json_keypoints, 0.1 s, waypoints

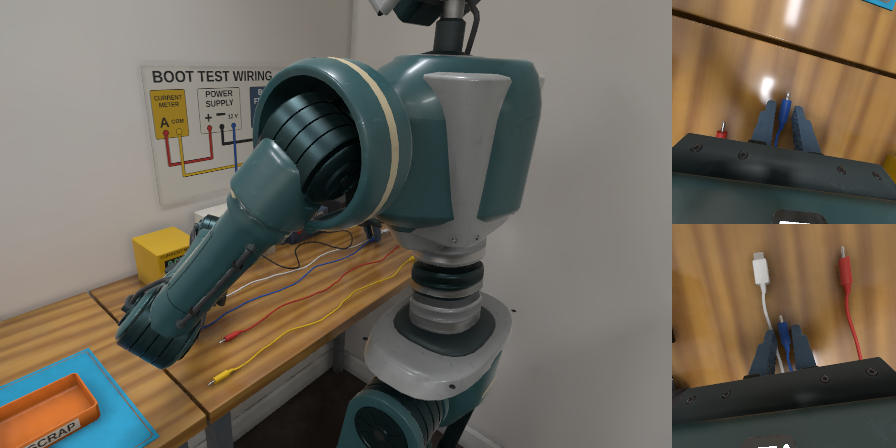R 413 -430 838, 0 -39 -92, -100 -1 1, 21. L 408 213 835, 0 38 -92, 100 1 0, 22. Base. Camera -241 535 1359, 59 -71 -39, -75 -66 4
{"right": {"points": [413.1, -382.5, 947.9, 433.1, -429.7, 837.4, 392.2, -429.9, 837.7]}, "left": {"points": [408.0, 166.9, 945.8, 429.2, 212.9, 835.0, 386.9, 212.5, 834.9]}, "base": [0.0, 0.0, 0.000]}

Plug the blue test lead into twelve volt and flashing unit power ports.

{"right": {"points": [413.4, -382.9, 943.6, 422.2, -429.7, 833.0, 402.0, -429.9, 833.4]}, "left": {"points": [407.1, 166.9, 944.3, 418.2, 211.8, 833.1, 398.2, 211.6, 832.8]}, "base": [0.5, -0.2, 0.000]}
